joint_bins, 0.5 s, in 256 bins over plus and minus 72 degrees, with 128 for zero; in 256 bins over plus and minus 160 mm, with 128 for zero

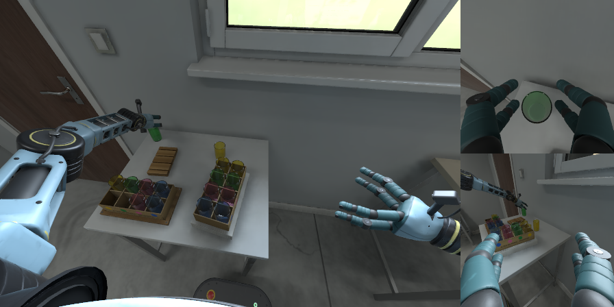R joints -25 18 40 135 -78 79 -143, 371 -247 265, 57 79 -22, 81 -59 -2, 112, tips 19 -66 131, 19 66 131, -19 66 131, -19 -66 131. L joints 81 42 -118 39 -94 16 -58, 722 508 104, 73 22 -65, 29 -96 0, 57, tips 19 36 131, 19 -37 131, -19 -37 131, -19 37 131. Torso joints 749. Base. Camera 130 14 627, 65 11 -75, 16 -99 0

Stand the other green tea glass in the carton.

128 128 128 128 128 128 128 255 128 128 128 128 128 128 128 128 128 128 128 128 125 126 130 124 132 127 123 64 128 117 126 128 144 125 128 143 125 128 113 124 128 128 128 128
